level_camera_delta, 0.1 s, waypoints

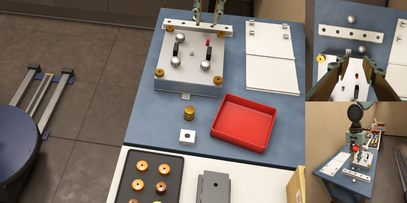R 186 669 986, 1 100 0, 99 -1 -17, 42. Camera 782, 1 74 67, 100 -1 0

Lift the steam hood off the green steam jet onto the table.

R431492457501500502500
